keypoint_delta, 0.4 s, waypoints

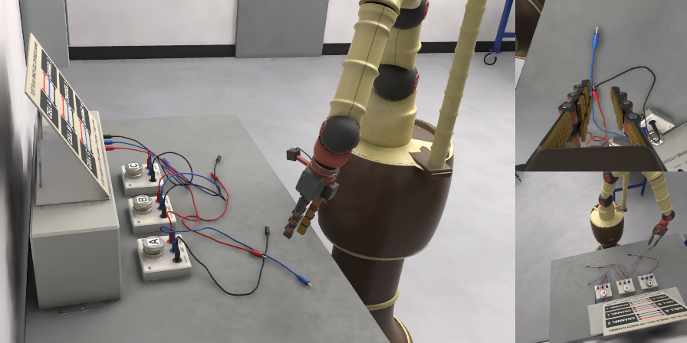R 147 767 1152, -23 96 14, -59 -2 -81, 29. Base. Camera 1736, 4 48 88, 100 -8 0

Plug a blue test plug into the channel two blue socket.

R496592514576507445562509458
